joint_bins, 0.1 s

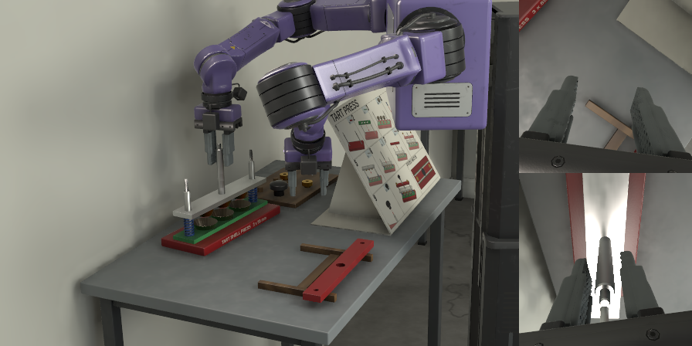R joints 87 32 81 96 57 95 144, 498 -94 169, 0 0 -100, -95 31 0, 30. L joints 83 40 67 133 45 58 -1, 300 2 133, 3 -42 -91, -100 -7 0, 54. Torso joints 828. Base. Camera 234 1738 723, 9 -95 -30, -100 -8 -4

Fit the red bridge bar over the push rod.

131 129 129 129 129 130 127 82 129 132 126 130 128 126 124 146 128 128 128 128
